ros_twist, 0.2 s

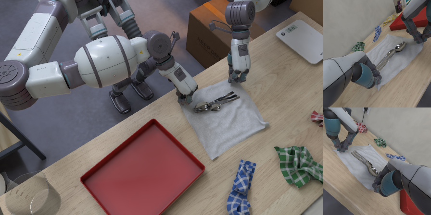R 654 -81 892, 0 0 -100, 98 18 0, 0, tips 20 52 153, 31 61 154, 7 58 153. L 691 141 883, 0 -1 -100, -93 37 0, 0, tips 21 -53 153, 30 -63 155, 6 -57 153. Base. Camera 1067 -472 1790, -41 29 -87, 58 81 0

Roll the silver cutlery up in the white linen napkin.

right_twist: {linear: {x: 0.000, y: 0.000, z: 0.000}, angular: {x: 0.00, y: 0.00, z: 0.00}}
right_gripper: {position: 0.000}
right_thumb: {thumb_x: 0.000, thumb_y: 0.000, thumb_z: 0.000}
right_index: {index_x: 0.000, index_y: 0.000, index_z: 0.000}
right_middle: {middle_x: 0.000, middle_y: 0.000, middle_z: 0.000}
left_twist: {linear: {x: 0.003, y: -0.001, z: 0.030}, angular: {x: 0.00, y: 0.00, z: 0.00}}
left_gripper: {position: 0.000}
left_thumb: {thumb_x: 0.000, thumb_y: 0.000, thumb_z: 0.000}
left_index: {index_x: 0.000, index_y: 0.000, index_z: 0.000}
left_middle: {middle_x: 0.000, middle_y: 0.000, middle_z: 0.000}
cmd_vel: {linear: {x: 0.000, y: 0.000}, angular: {z: 0.00}}
